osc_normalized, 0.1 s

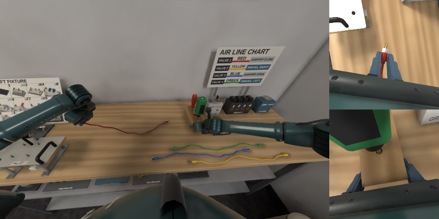R 588 -178 32, 64 15 -75, 23 -97 0, 74. L 466 431 164, 15 48 -86, 97 -26 3, 14. Base. Camera 113 4 562, 76 4 -65, 5 -100 0

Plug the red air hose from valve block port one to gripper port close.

[0.000, 0.000, 0.000, 0.000, 0.000, 0.000, -0.74, 0.000, 0.000, 0.000, 0.000, 0.000, 0.000, 1.00, 0.000, 0.000, 0.000]
